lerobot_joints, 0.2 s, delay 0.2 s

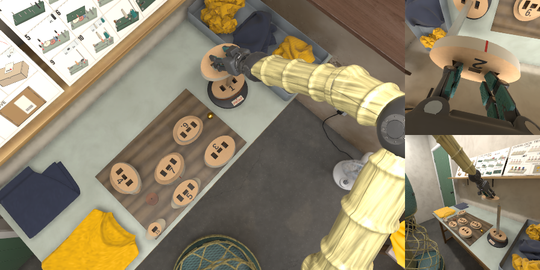R joints 146 29 1 107 -20 1 -16, 850 -383 441, 66 15 -73, -21 98 0, 47. Torso joints 822. Base. Camera 375 -90 1452, 24 -11 -97, -43 -90 -1
{"j1.pos": 145.7, "j2.pos": 28.6, "j3.pos": 0.7, "j4.pos": 106.5, "j5.pos": -19.9, "j6.pos": 0.6, "j7.pos": -16.4, "grip.pos": 42, "t1.pos": 822.5, "forward.pos": 0.0, "left.pos": 0.0, "turn_left.pos": 0.0}

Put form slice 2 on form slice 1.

{"j1.pos": 142.6, "j2.pos": 34.3, "j3.pos": 2.4, "j4.pos": 97.8, "j5.pos": -22.2, "j6.pos": -5.2, "j7.pos": -19.1, "grip.pos": 33, "t1.pos": 822.6, "forward.pos": 0.0, "left.pos": 0.0, "turn_left.pos": 0.0}
